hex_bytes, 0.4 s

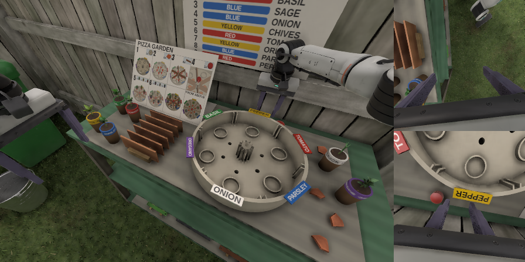R 296 438 539, 6 99 12, -91 0 41, 53. L -357 352 247, 0 100 0, -36 0 -93, 128. Base. Head -5 46. Camera 522, 0 72 69, 100 0 0

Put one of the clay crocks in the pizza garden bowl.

85A881A1B810843805969800800800800800800000800800800800800
